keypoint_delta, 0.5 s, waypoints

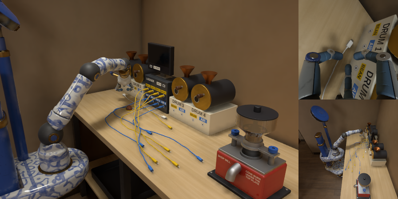R -170 530 1676, -8 79 60, 81 -31 51, 30, tips 0 -23 133, 20 11 133, -20 12 133. Base. Camera 599, 0 34 94, 100 1 0

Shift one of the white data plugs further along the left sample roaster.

R499527519499501500506498503t500499500i500500500m500500500 B500500500
